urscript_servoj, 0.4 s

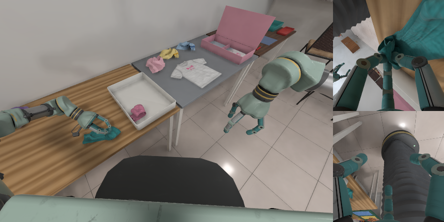R joints 90 62 -87 124 -113 107 26, 377 -258 1000, -10 14 -98, -99 -6 10, 89, tips 0 -53 147, 46 26 146, -46 26 147. L joints 65 62 -99 71 -61 84 39, 418 334 831, -16 -75 -64, 13 62 -77, 3, tips 0 13 147, 6 -4 146, -5 -5 146. Torso joints 397. Base. Head 3 52. Camera 101 4 1425, 62 3 -79, 5 -100 0
servoj([1.5652, 1.0735, -1.5171, 2.1576, -1.9798, 1.8590, 0.4458]) # right
rq_move(94) # right
set_thumb([0.000, -0.053, 0.147]) # right
set_index([0.046, 0.026, 0.146]) # right
set_middle([-0.046, 0.026, 0.147]) # right
servoj([1.1388, 1.0804, -1.7214, 1.2419, -1.0734, 1.4692, 0.6788]) # left
rq_move(250) # left
set_thumb([0.000, 0.013, 0.147]) # left
set_index([0.006, -0.004, 0.146]) # left
set_middle([-0.005, -0.005, 0.146]) # left
set_torso([0.397])
set_base([0.000, 0.000, 0.0000])
set_head([0.0489, 0.9002])

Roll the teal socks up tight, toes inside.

rq_move(93) # right
set_index([0.046, 0.027, 0.146]) # right
set_middle([-0.046, 0.027, 0.147]) # right
servoj([1.1158, 1.0610, -1.7172, 1.1647, -1.0567, 1.5021, 0.6220]) # left
rq_move(255) # left
set_thumb([0.000, 0.003, 0.142]) # left
set_index([-0.004, 0.003, 0.140]) # left
set_middle([0.004, 0.002, 0.140]) # left
set_base([0.000, 0.000, -0.0001])
